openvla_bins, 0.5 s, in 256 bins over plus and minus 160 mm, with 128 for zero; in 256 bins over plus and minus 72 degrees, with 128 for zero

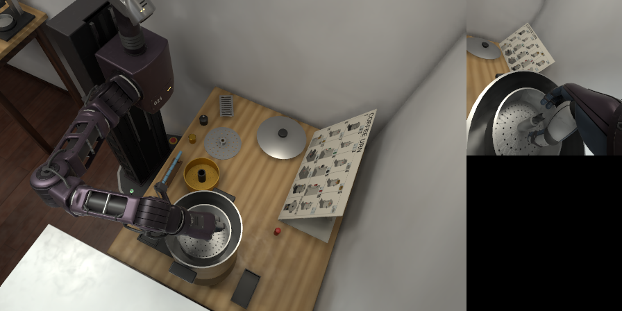R -77 185 838, -5 45 89, 100 -4 7, 51, tips 13 8 105, 20 71 106, 5 72 106, -8 34 50, -19 35 45. Base. Camera 1152, 5 -47 -88

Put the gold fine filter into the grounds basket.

124 51 135 129 116 104 179 128 129 127 128 128 128 128 128 128 128 128 130 128 127 131 128 128 128
